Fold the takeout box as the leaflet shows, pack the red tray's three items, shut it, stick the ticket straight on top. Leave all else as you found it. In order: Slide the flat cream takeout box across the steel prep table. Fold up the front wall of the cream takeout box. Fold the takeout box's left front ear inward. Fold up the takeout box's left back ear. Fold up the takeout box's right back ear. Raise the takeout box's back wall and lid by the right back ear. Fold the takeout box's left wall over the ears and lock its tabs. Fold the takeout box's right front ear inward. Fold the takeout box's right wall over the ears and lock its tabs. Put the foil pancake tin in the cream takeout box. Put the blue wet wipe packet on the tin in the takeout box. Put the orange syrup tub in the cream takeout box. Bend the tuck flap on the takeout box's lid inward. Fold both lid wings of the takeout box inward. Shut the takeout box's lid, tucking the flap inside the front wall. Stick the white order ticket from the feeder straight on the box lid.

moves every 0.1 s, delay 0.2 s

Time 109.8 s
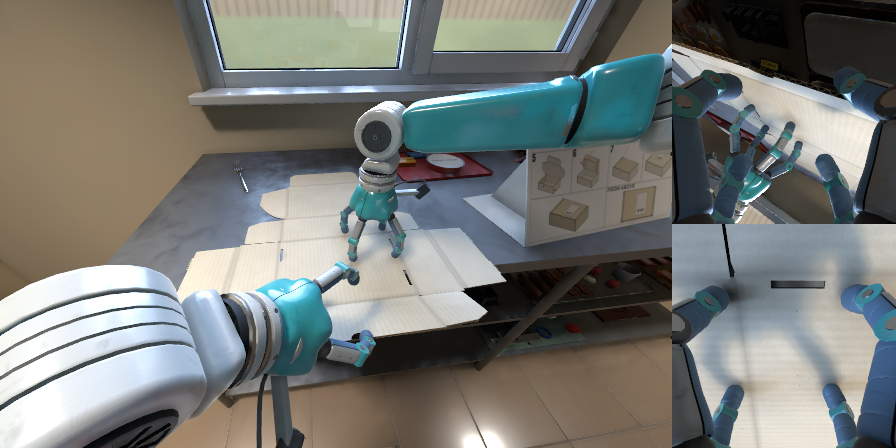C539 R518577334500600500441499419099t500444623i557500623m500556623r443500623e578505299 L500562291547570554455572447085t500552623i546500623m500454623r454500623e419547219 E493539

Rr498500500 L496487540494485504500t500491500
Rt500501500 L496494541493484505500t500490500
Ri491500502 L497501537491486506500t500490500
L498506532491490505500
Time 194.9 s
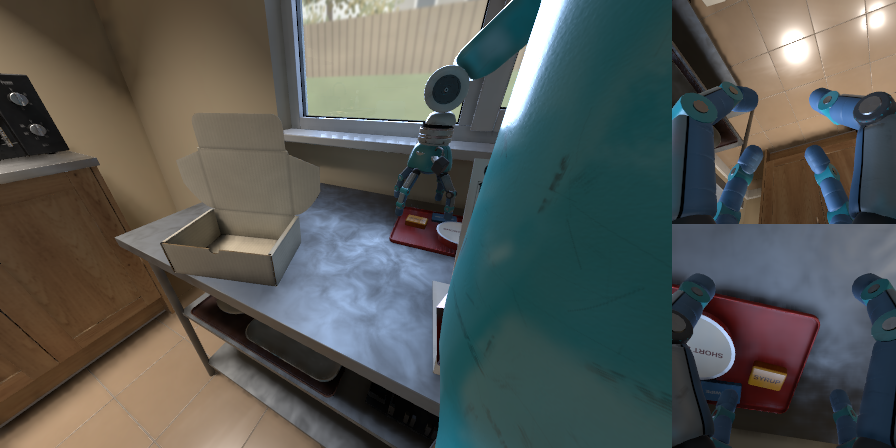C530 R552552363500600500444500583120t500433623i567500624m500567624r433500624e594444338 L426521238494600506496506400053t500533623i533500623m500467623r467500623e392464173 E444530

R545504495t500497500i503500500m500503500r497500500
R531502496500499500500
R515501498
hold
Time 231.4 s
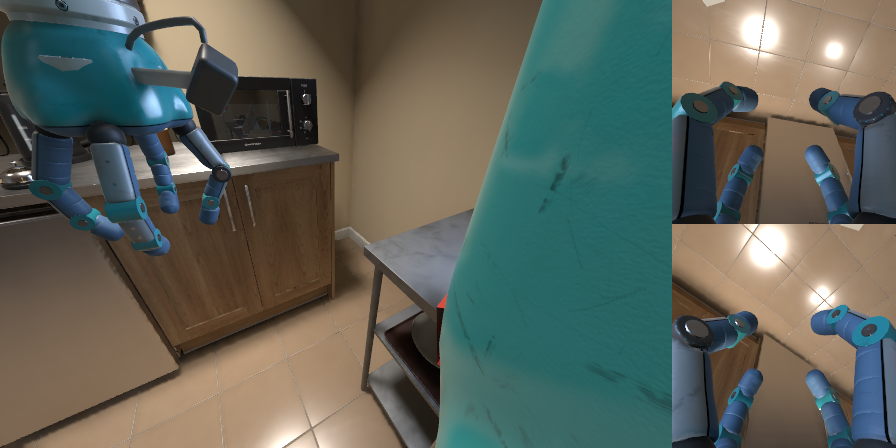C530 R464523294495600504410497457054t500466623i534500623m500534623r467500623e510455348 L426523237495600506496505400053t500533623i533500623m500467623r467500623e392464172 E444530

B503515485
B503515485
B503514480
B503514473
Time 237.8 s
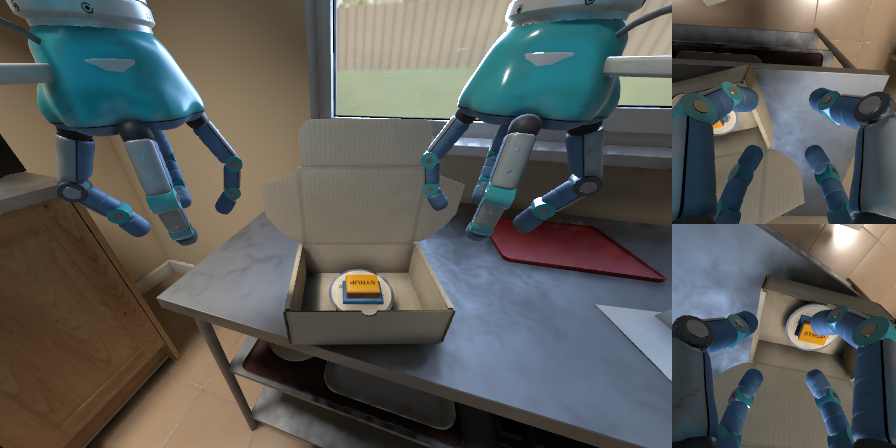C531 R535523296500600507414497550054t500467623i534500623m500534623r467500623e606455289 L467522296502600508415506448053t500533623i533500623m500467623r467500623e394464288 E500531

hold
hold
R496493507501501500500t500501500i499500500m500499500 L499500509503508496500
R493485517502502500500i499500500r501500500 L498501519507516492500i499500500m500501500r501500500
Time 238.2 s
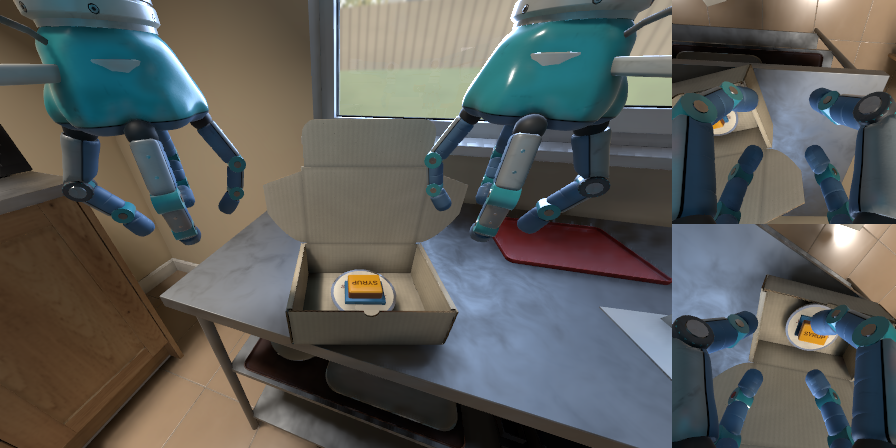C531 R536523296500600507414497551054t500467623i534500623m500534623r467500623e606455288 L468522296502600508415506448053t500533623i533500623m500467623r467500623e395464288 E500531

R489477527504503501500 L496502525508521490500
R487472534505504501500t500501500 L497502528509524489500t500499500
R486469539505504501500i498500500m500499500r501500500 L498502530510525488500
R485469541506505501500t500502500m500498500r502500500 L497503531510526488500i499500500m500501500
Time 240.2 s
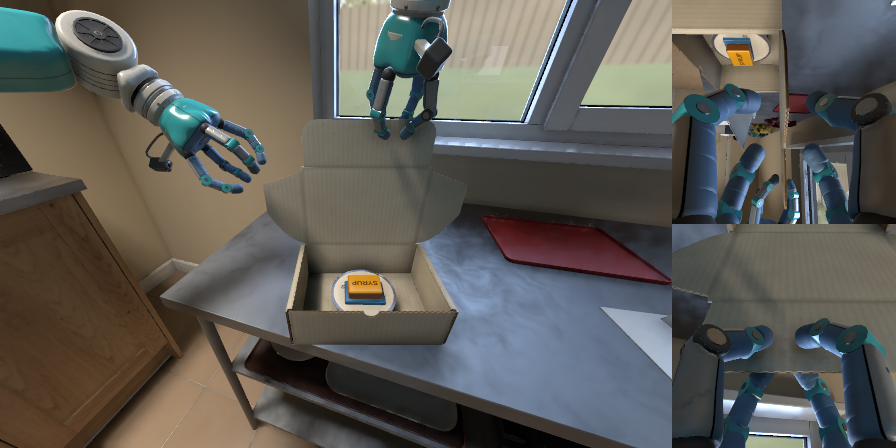C531 R523512341501594534428477566025t500481623i520500622m500519623r481500623e589453294 L465527342572569505448549570048t500530623i531500623m500469623r469500623e385489280 E500531

Rt500506500i495500500m500495500r505500500
Rt500505500i496500500m500495500r505500500
Rt500505500i495500500m500495500r505500500
Rt500506500i495500500m500494500r506500500
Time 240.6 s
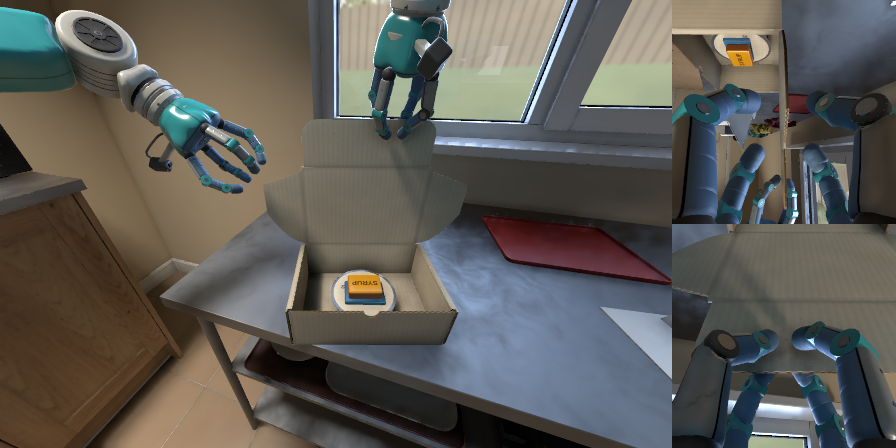C531 R523512341501594534428477566016t500486623i516500623m500515623r485500623e589453294 L465527342572569505448549570048t500530623i531500623m500469623r469500623e385488280 E500531

Rt500506500i495500500m500494500r506500500
Rt500500499i495500500m500499499r501500499
Ri495500500
hold
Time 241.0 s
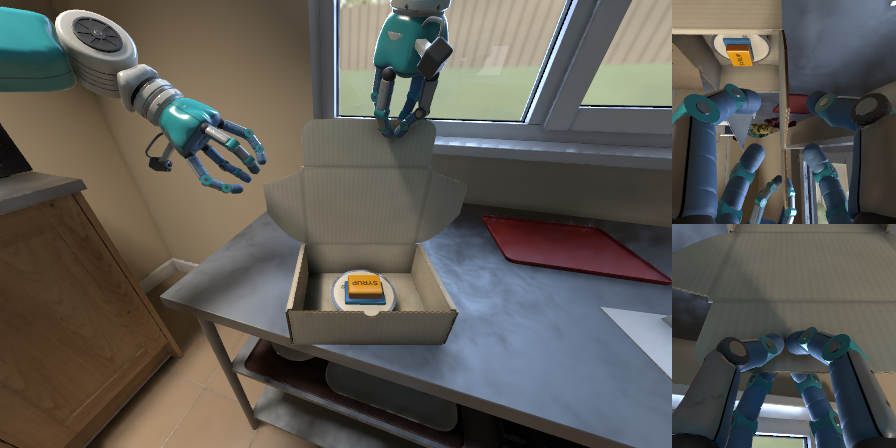C531 R523512341501594534429477566007t500491624i511500623m500511624r489500624e589452294 L465527342572569505448549570048t500530623i531500623m500469623r469500623e385488280 E500531

Rt500508497i494500496m500490496r510500496
Rt500512495i488500492m500484492r517500492
Rt500514494i483500489m500480489r521500489
Ri483500489r519500489
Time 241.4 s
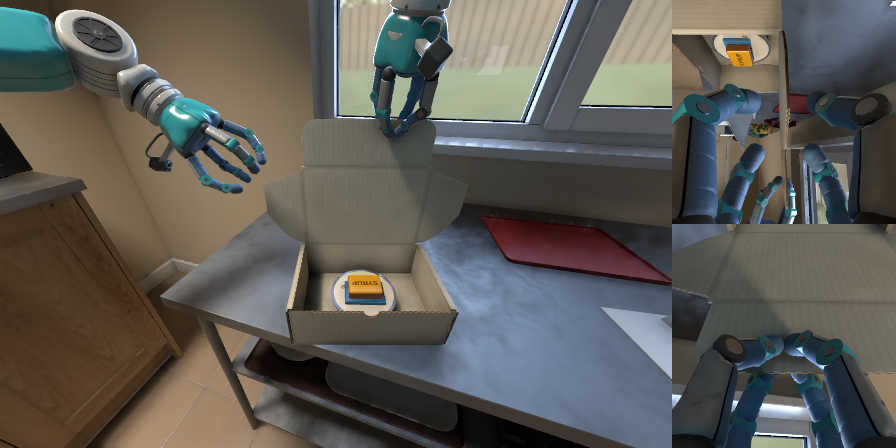C531 R523512341501594534428477566007t500491623i509500624m500512624r488500624e589452294 L465527342572569505448549570048t500530623i531500623m500469623r469500623e385488280 E500531

Rt500512493
hold
hold
R500500488510501500500i484500490
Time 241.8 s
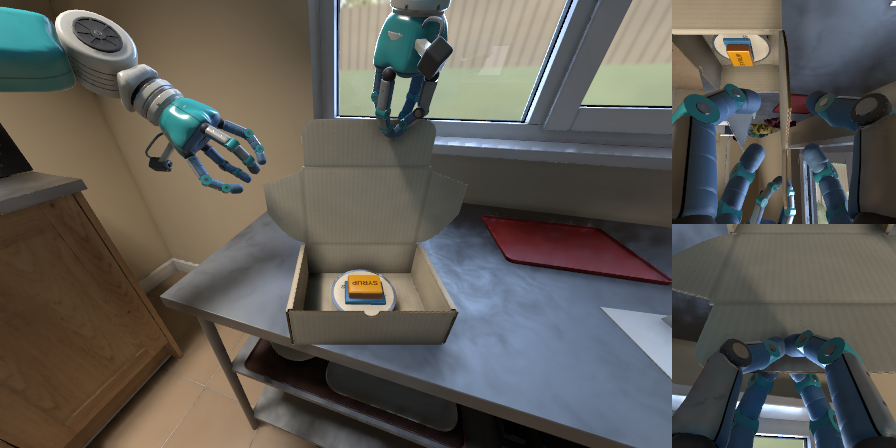C531 R523512341501594533428477566003t500493623i509500623m500510623r490500624e589453294 L465527342572569505448549570048t500530623i531500623m500469623r469500623e385488280 E500531

R500502478520501500500
R501503474524500500500
R501505477525500500500i485500491m501481489
R500508481526500500500e495506503
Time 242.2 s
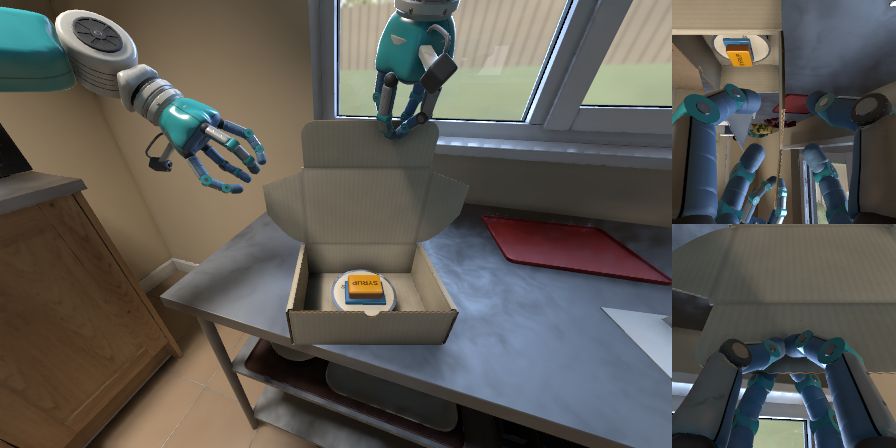C531 R523512337501589546429468563003t500493623i509500623m500510624r490500624e591451293 L465527342572569505448549570048t500530623i531500623m500469623r469500623e385488280 E500531

R500510484526500500500e489512506
R500515487525500500500e484521508
R500519490525500500500e479527509
R500523494525500499500e475532509
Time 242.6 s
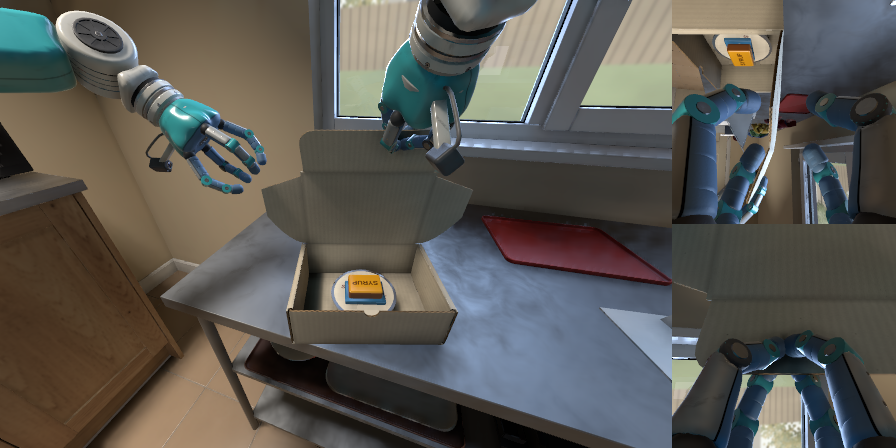C531 R523515329501565576429447546004t500493623i509500623m500511624r490500624e590453294 L465527342572569505448549570048t500530623i531500623m500469623r469500623e385489280 E500531

R500526499525500499500e473537507 Le500500500
R500527505521500500500e478537504
R500527511516500500500e484531502
R500525513513500499500
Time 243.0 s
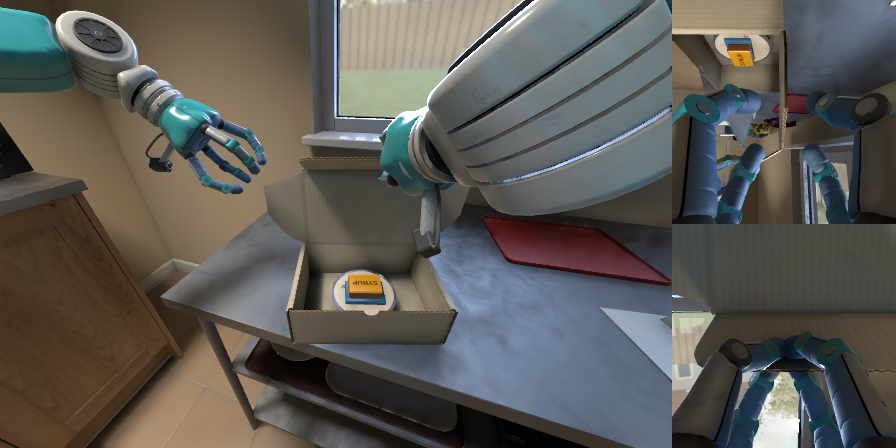C531 R523522327501532595428434523002t500494623i507500622m500509623r491500623e580466298 L465527342572569505448548570048t500530623i531500623m500469623r469500623e385489280 E500531

R500521511510500499500t500513492i485500490m501483489r518501489
R500507501501500500500m501483490
R500492490491500500500
R500484485487500499500
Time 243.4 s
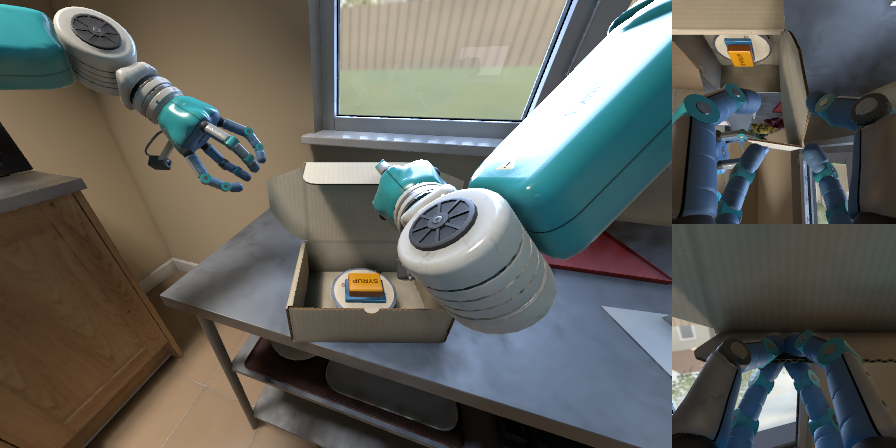C531 R523530332500510600429430507004t500492624i509500623m500509623r491500623e574477298 L465526342572569505448548570048t500530623i531500623m500469623r469500623e385488280 E500531

R500483486488500499500t500510495i488500493m500487493r514500493e509480500
R500490491492500499500t500503499i496500499m500495498r505500498e504486500
R500496497t500498501i502500501m500501500r499500500
R500499499t500497500i503500500m500503500r497500500
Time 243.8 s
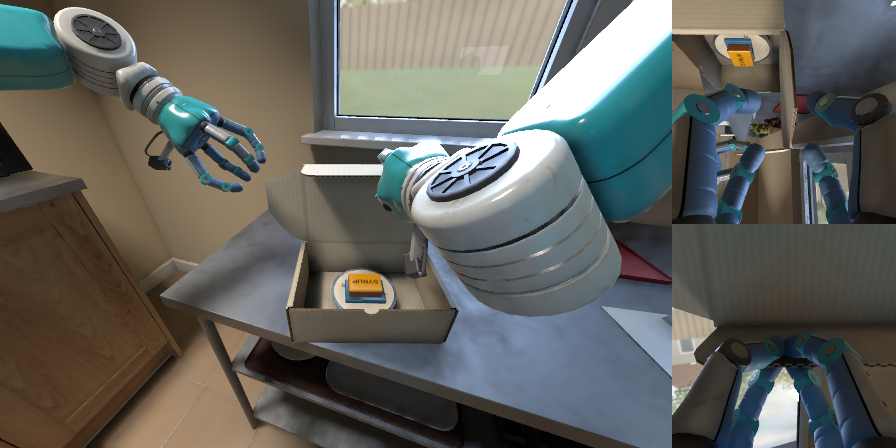C531 R523525327501523597429432516002t500493623i508500622m500509623r491500623e577471298 L465526342572569505448549570048t500530623i531500623m500469623r469500623e385488280 E500531

Rt500496500i504500500m500504500r496500500
Rt500495500i505500500m500505500r495500500
Rt500488499i512500500m500513499r487500499
Rt500484499i516500500m500520499r480500499
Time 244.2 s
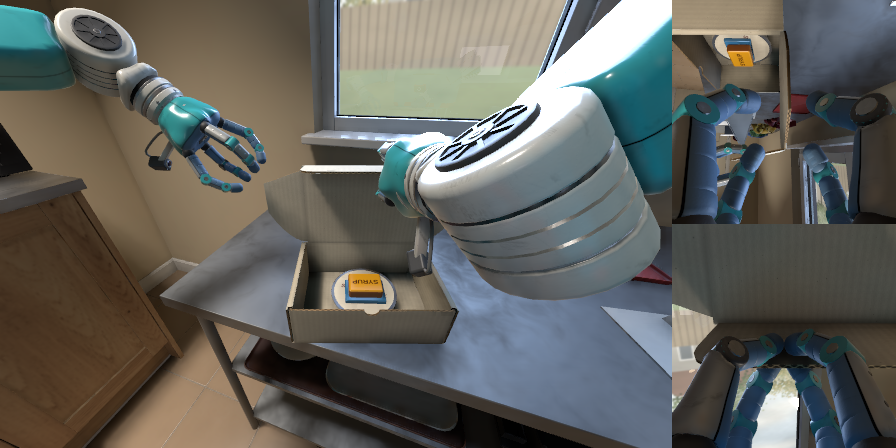C531 R523524326501526597428433518008t500490624i511500623m500511623r489500623e578469298 L465526342572569505448549570048t500530623i531500623m500469623r469500623e385488280 E500531

Rm500520498r480500498
Rm500516499r488500499
Rm500508499r498500500
Rm500498501r503500501
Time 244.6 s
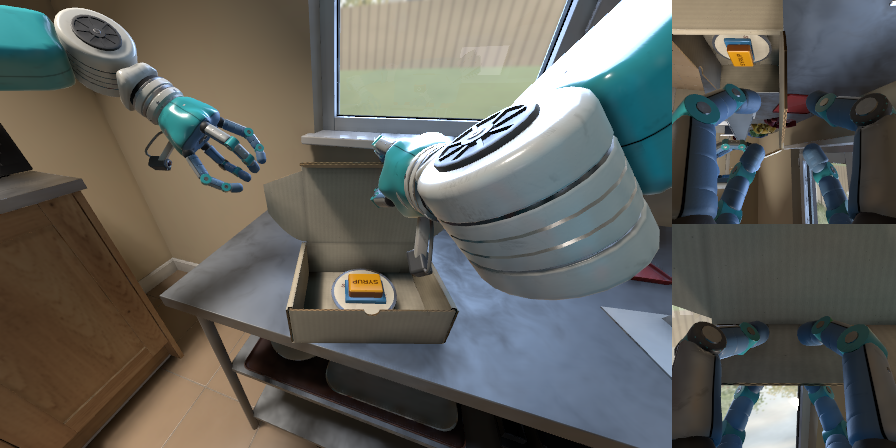C531 R523524326501526597428433518040t500474623i524500623m500528622r472500622e578469298 L465526342572569505448549570048t500530623i531500623m500469623r469500623e385488280 E500531

Rm500493501r504500501
Rr504500501
Rr504500501
Rm500497500r504500500
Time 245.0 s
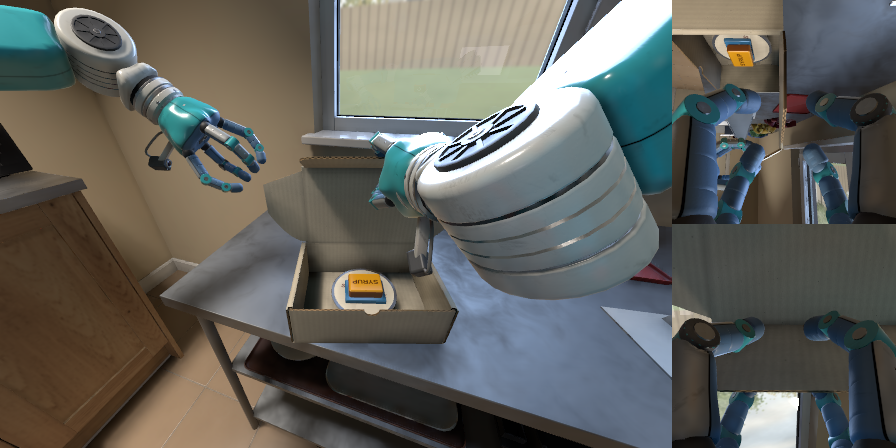C531 R523524326501526597428433518047t500472623i528500623m500533622r469500623e578469298 L465526342572569505448549570048t500530623i531500623m500469623r469500623e385488280 E500531

Rm500497500
hold
Rm500497500
hold
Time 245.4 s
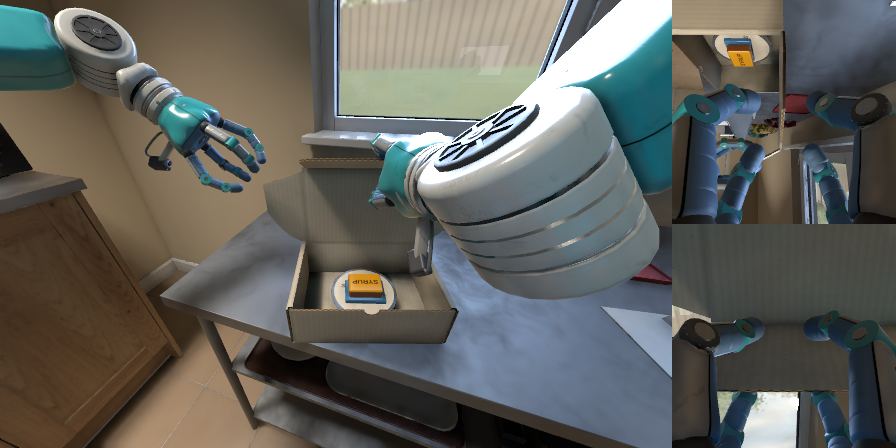C531 R523524326501526597428433518044t500472623i528500623m500529623r472500624e578469298 L465526342572569505448549570048t500530623i531500623m500469623r469500623e385488280 E500531

hold
R500494489t500502499i497500499m500496499r505500498
R501490480t500506498i491500497m500492497r510500497
R505494480499498500500t500509497i486500495m500487495r514500495
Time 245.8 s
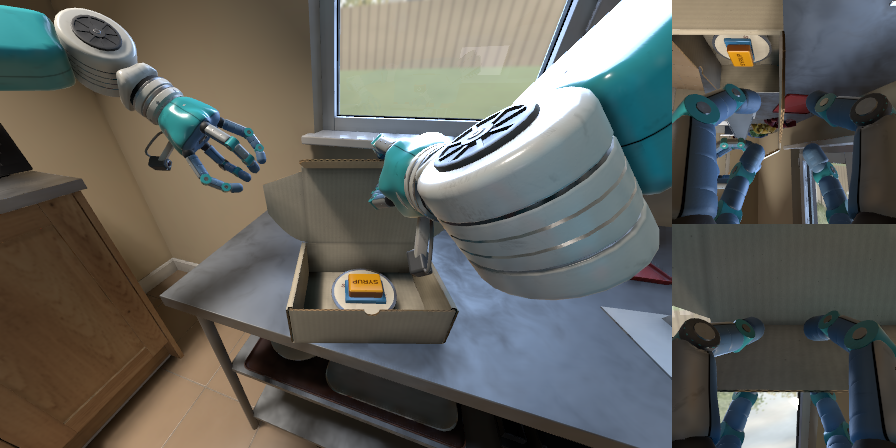C531 R523524326501526597428433518042t500472623i528500623m500528623r472500624e578469298 L465526342572569505448549570048t500530623i531500623m500469623r469500623e385488280 E500531

R512501484498494498500t500507498i490500497m500491497r510500497
R524513489497487496500t500497502i505500502m500505502r494500502e526488497
R535522492496481495500t500494503i509500504m500510504r488500504e540483492
R545526494494476494500i509500503m500510504r486500504e561482482
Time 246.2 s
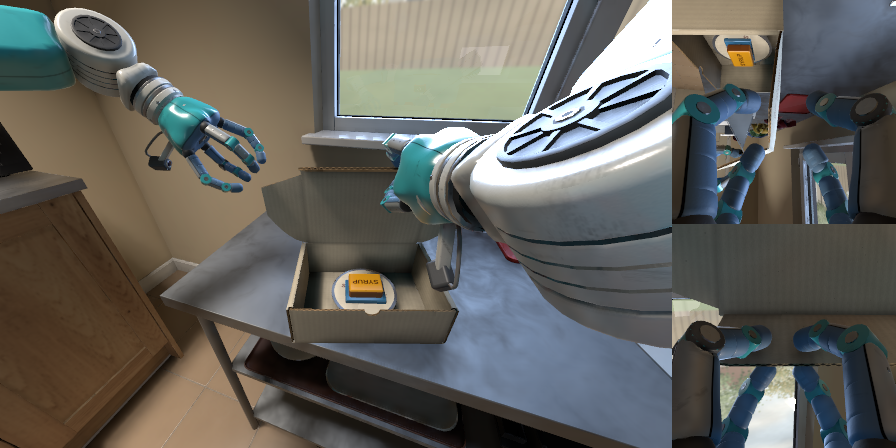C531 R526523319497527596427434516024t500480620i517500619m500518620r484500620e580469298 L465526342572569505448549570048t500530623i531500623m500469623r469500623e385488280 E500531

R550523495492473492500t500497501m500506502r492500502e579480467 L501498499
R550510499492472492500r499500500e576465455
R547497504493473492500t500498500i502500500m500499499r501500499e562454448
R538485509494475493500m500497499e545456448
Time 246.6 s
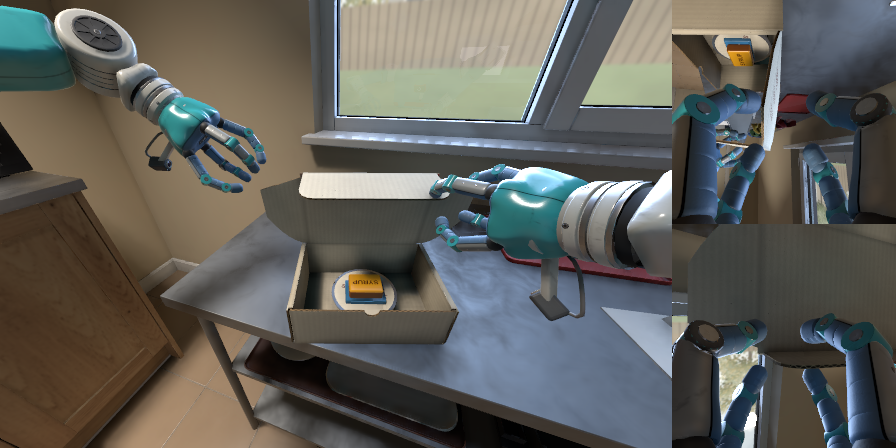C531 R543534316468537587419441495044t500474623i525500623m500532625r471500624e605461289 L465526342572569505448549570048t500530623i531500623m500469623r469500623e385488280 E500531

R529479510494478494500m500497499
R525477511494480495500i501500500
R517482509495484496500e531508459
R510492506497490496500e522518475
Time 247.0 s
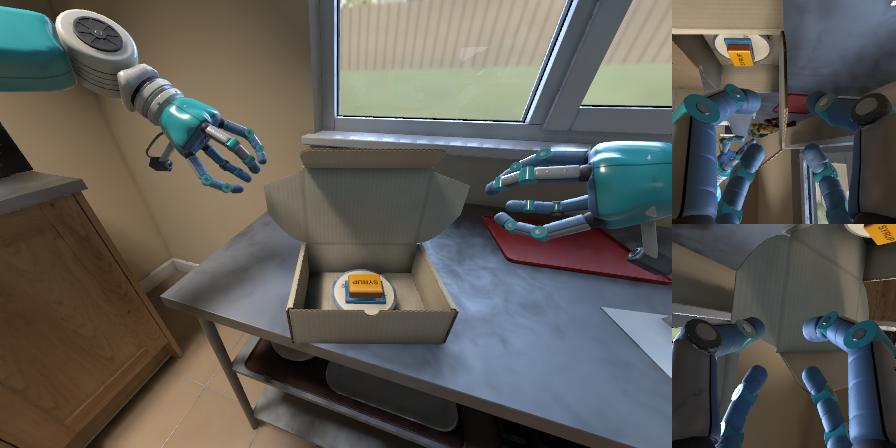C531 R559529319443549566420447470044t500472623i527500623m500530624r472500623e627443267 L465526342572569505448549570048t500530623i531500623m500469623r469500623e385489280 E500531

R507497507499494496500e510512490
R504496509499495497500e496495504
R502496506498494498500e487483512
R501496504498493499500e485482514
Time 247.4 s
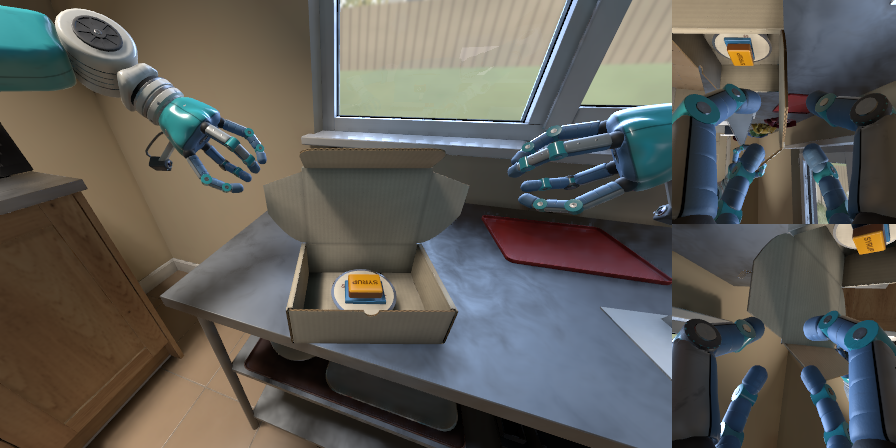C531 R565525322436555553424450459043t500472623i528500623m500528624r472500623e637447255 L465526342572569505448548570048t500530623i531500623m500469623r469500623e385488280 E500531

R502497504498493499500e485484513
R503497504498493498500e486487512
R503496505498494498500e488489510
R501497505498494498500t500499500i501500500r499500500e488493511
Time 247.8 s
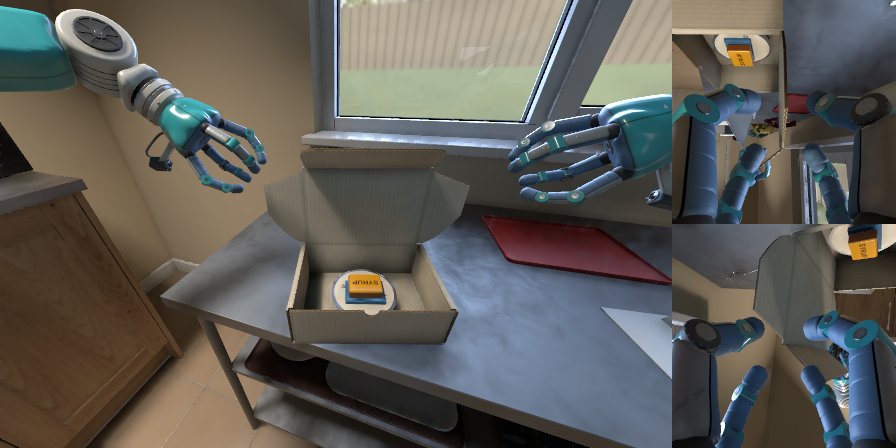C531 R566524325432558546426451453043t500472623i528500623m500528624r472500623e631440260 L465526342572569505448549570048t500530623i531500623m500469623r469500623e385488280 E500531

R500500503499496499500e491497509
hold
hold
hold
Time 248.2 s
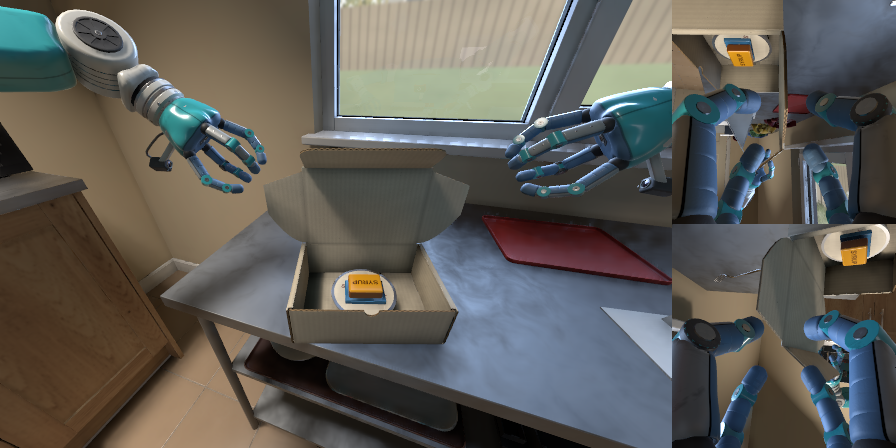C531 R567524327430561538429451449043t500472623i528500623m500528624r472500623e626436264 L465526342572569505448549570048t500530623i531500623m500469623r469500623e385489280 E500531

hold
hold
R500499500
R501499503501501499500
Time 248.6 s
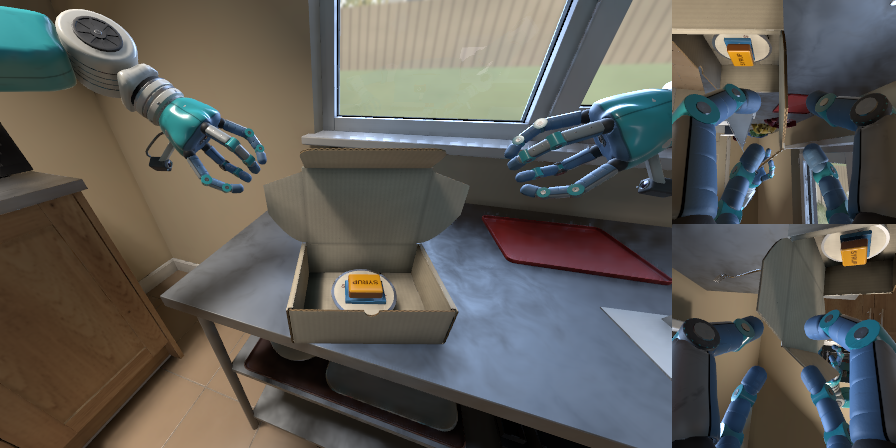C531 R567524327430561538429451448044t500471623i529500623m500528624r471500623e626436265 L465526342572569505448549570048t500530623i531500623m500469623r469500623e385488280 E500531

R504499507503502498500
R506499512504503496500e499501502
R509500516505504495500e497501504
R511500519506506494500e498502504
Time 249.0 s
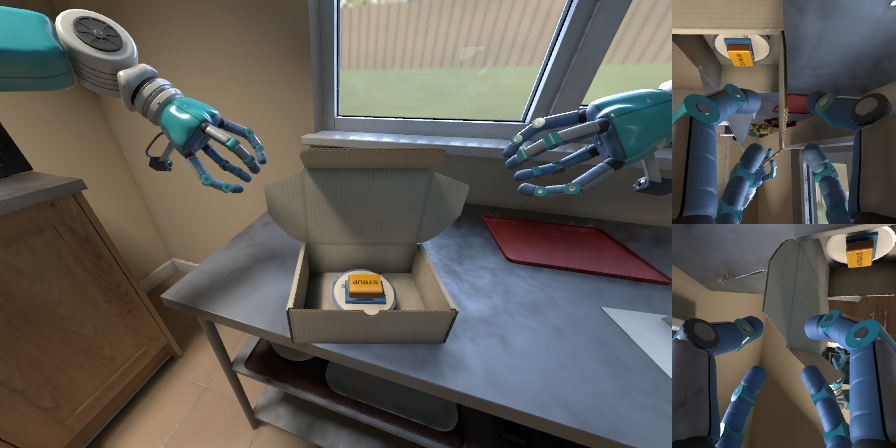C531 R568524329432561541428454449044t500471623i529500623m500528624r471500623e626437265 L465526342572569505448549570048t500530623i531500623m500469623r469500623e385488280 E500531

R514501521506507492500e499503503
R517503522506507490500e498504505
R519505522505508489500e497504506
R521505521503508488500
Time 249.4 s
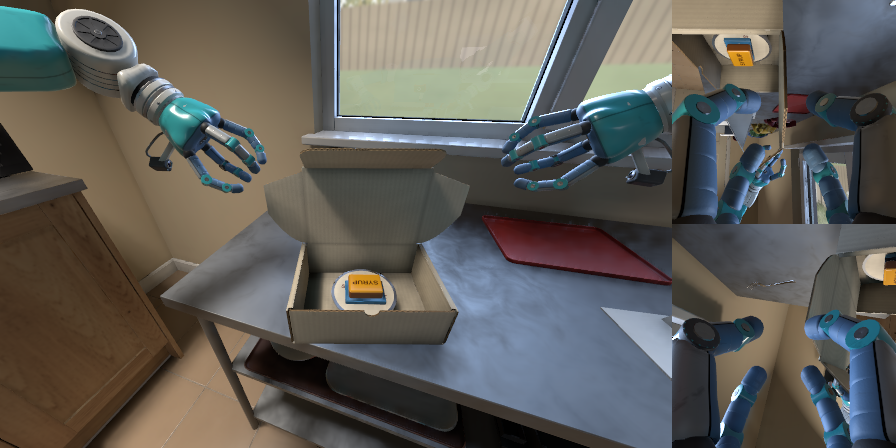C531 R573525338442563551420465451044t500471623i529500623m500528624r471500623e625438266 L465526342572569505448549570048t500530623i531500623m500469623r469500623e385488280 E500531

R522506519501507487500e497505506
R522508515499506487500e495503509
R520510511496504487500e479492516
R539495506495505485500e526522482
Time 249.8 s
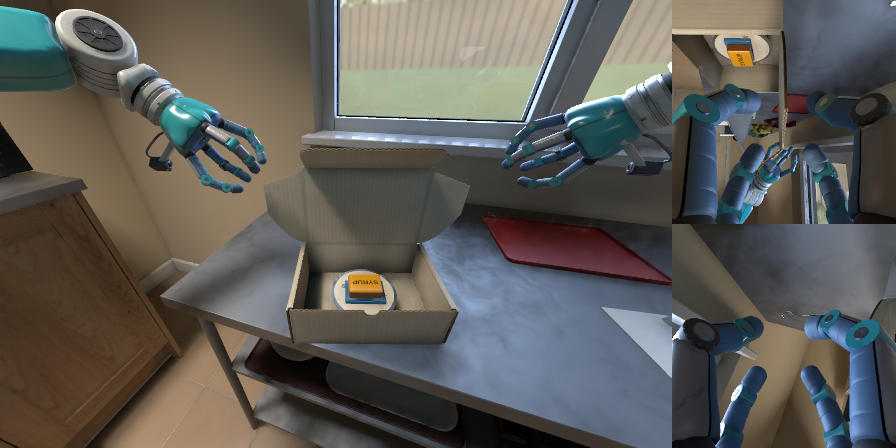C531 R582528348460570559410483460044t500471623i529500623m500528624r471500623e624439269 L465526342572569505448549570048t500530623i531500623m500469623r469500623e385488280 E500531

R513510503491501490500e522531493
R509518495487498493500e504519505
R499514494487495495500e489503513
R493507493487494498500e489500511
